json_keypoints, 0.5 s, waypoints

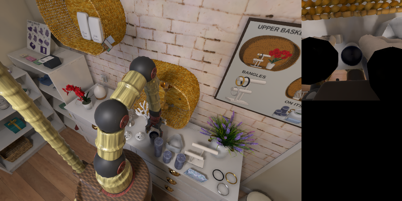R 464 1 118, 0 0 -100, -7 -100 0, 100. Base. Camera -105 -262 1113, 63 33 -70, 46 -89 0
{"arm": {"points": [464.6, 0.7, 238.5, 468.1, 60.6, 118.5, 460.0, -59.1, 118.4]}, "base": [0.0, 0.0, 0.000]}

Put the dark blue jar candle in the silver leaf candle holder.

{"arm": {"points": [463.4, 0.2, 226.6, 467.3, 60.2, 106.6, 459.3, -59.5, 106.5]}}
